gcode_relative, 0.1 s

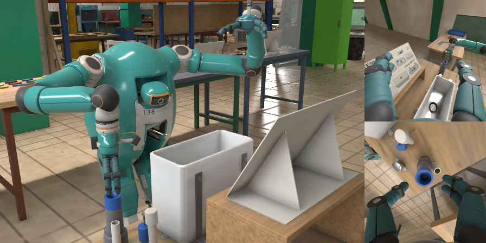R 482 -439 318, 0 0 -100, 86 -51 0, 69, tips 0 -43 145, 12 42 146, -12 42 146. L 480 116 688, 47 -85 -24, -87 -49 1, 126, tips 0 75 145, 12 -74 147, -12 -74 147. Base. Camera 1304 -938 774, -70 65 -29, 68 73 -2

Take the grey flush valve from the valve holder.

T1 G91 G1 X-0.4 Y0.9 Z-13.7 A0.0 B0.0 C0.0 S59.0
T1 M100 (thumb) 0.0 1.0 0.0
